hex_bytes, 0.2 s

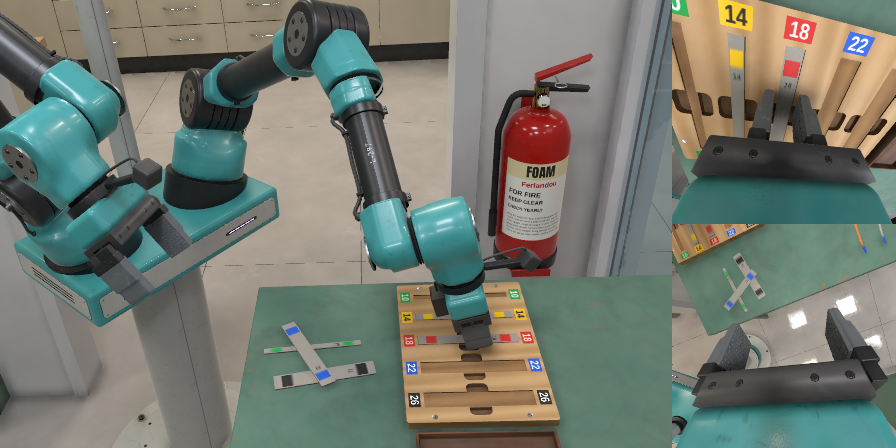R -245 502 692, 57 80 -20, -24 -7 -97, 94. L 167 727 797, 26 97 -1, -2 0 -100, 26. Camera 752, -3 55 84, 100 6 0

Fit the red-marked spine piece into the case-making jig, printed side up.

800800800800800800000800800800800800800A97
